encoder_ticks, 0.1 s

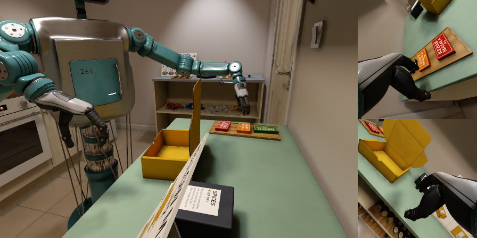R joints 38 38 -22 109 57 -76 -7, 516 -200 951, 8 7 -99, 74 67 10, 69, tips 15 5 124, 21 89 125, 4 89 125. L joints 31 57 -8 57 88 -67 -76, 495 567 859, 13 11 -99, -74 67 -2, 70, tips 15 -4 124, 21 -89 125, 4 -89 125. Torso joints 313. Base. Camera 1021 -342 1162, -70 63 -32, 68 74 -3
2477,2478,1795,3293,2695,1179,1964,69,15,5,124,21,89,125,4,89,125,2401,2701,1963,2696,3049,1283,1182,70,15,-4,124,21,-89,125,4,-89,125,313,0,0,2048

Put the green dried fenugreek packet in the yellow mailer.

2478,2478,1795,3291,2696,1179,1962,70,15,5,124,21,88,125,4,89,125,2399,2702,1963,2699,3049,1285,1184,70,15,-5,124,21,-89,125,4,-90,125,313,7,42,1984
